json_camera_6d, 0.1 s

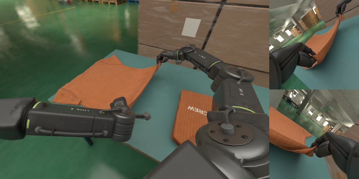R 162 -177 776, -38 50 78, -70 -71 11, 0, tips 7 44 100, 19 44 105, 2 51 108, -10 40 102, -23 42 92. L -42 88 514, 8 45 89, 33 83 -45, 0, tips 13 -45 99, 18 -52 106, 2 -43 104, -11 -42 103, -23 -43 92. Base. Head -35 45. Camera 559, 0 -70 -71
{"right": {"position": [0.162, -0.177, 0.776], "rotation": [-0.603, 0.502, -0.621, -0.699, -0.707, 0.108], "gripper": 0.000, "thumb": [0.007, 0.044, 0.100], "index": [0.019, 0.044, 0.105], "middle": [0.002, 0.051, 0.108], "ring": [-0.010, 0.040, 0.102], "little": [-0.023, 0.042, 0.092]}, "left": {"position": [-0.042, 0.088, 0.514], "rotation": [0.942, -0.324, 0.084, 0.326, 0.830, -0.453], "gripper": 0.000, "thumb": [0.013, -0.045, 0.099], "index": [0.018, -0.052, 0.106], "middle": [0.002, -0.043, 0.104], "ring": [-0.011, -0.042, 0.103], "little": [-0.023, -0.043, 0.092]}, "base": [0.000, 0.000, 0.000], "head": [-0.611, 0.787]}

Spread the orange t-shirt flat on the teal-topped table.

{"right": {"position": [0.162, -0.177, 0.776], "rotation": [-0.602, 0.502, -0.620, -0.700, -0.706, 0.108], "gripper": 0.000, "thumb": [0.017, 0.068, 0.084], "index": [0.016, 0.026, 0.095], "middle": [0.004, 0.036, 0.099], "ring": [-0.010, 0.040, 0.103], "little": [-0.023, 0.042, 0.092]}, "left": {"position": [-0.042, 0.089, 0.513], "rotation": [0.942, -0.325, 0.084, 0.326, 0.829, -0.453], "gripper": 0.000, "thumb": [0.017, -0.066, 0.085], "index": [0.016, -0.028, 0.096], "middle": [0.004, -0.037, 0.100], "ring": [-0.011, -0.042, 0.103], "little": [-0.023, -0.043, 0.092]}, "base": [-0.012, -0.006, 0.000], "head": [-0.610, 0.786]}
